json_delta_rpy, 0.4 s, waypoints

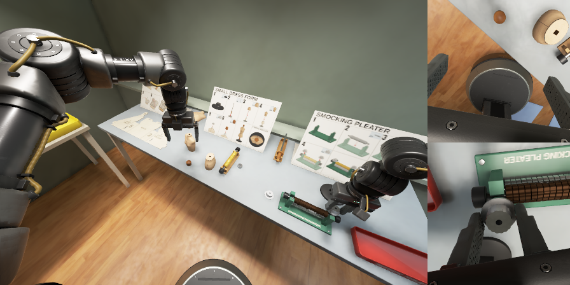R 353 -450 854, -1 0 -100, 37 93 -1, 36. L 584 141 990, 0 0 -100, 0 -100 0, 110. Base. Camera 132 1 1400, 72 1 -69, 2 -100 0

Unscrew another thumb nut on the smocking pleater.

{"right": {"position": {"x": 0.2, "y": 0.2, "z": 0.1}, "rotation": {"roll": 0.0, "pitch": 0.1, "yaw": -0.2}, "grip": 0.00}, "left": {"position": {"x": -0.1, "y": 0.4, "z": -0.6}}, "base": {"forward": 0.1, "left": 0.0, "turn_left": 0.0}}
